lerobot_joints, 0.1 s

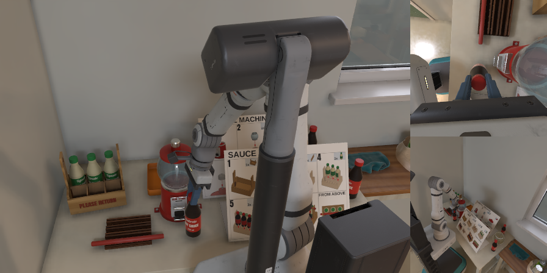R joints -16 4 142 21 33 -89, 356 128 171, 1 21 -98, 100 -5 0, 28. Torso joints 466. Base. Camera -440 413 943, 78 -32 -54, -37 -93 1
{"j1.pos": -15.5, "j2.pos": 3.7, "j3.pos": 141.7, "j4.pos": 21.5, "j5.pos": 32.6, "j6.pos": -89.4, "grip.pos": 26, "t1.pos": 465.9, "forward.pos": 0.0, "left.pos": 0.0, "turn_left.pos": 0.0}

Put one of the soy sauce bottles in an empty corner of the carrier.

{"j1.pos": -20.4, "j2.pos": 0.8, "j3.pos": 137.5, "j4.pos": 17.8, "j5.pos": 37.8, "j6.pos": -77.8, "grip.pos": 0, "t1.pos": 466.0, "forward.pos": -0.2, "left.pos": 0.0, "turn_left.pos": 0.0}
